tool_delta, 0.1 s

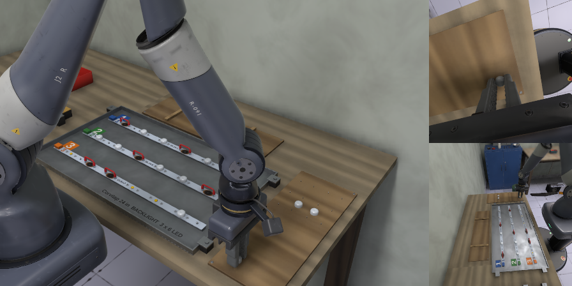R 44 622 579, 1 100 1, -61 1 -79, 16. Base. Camera 640, 0 55 84, 100 -1 0

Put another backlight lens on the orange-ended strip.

R488499482500500500485 B500500500
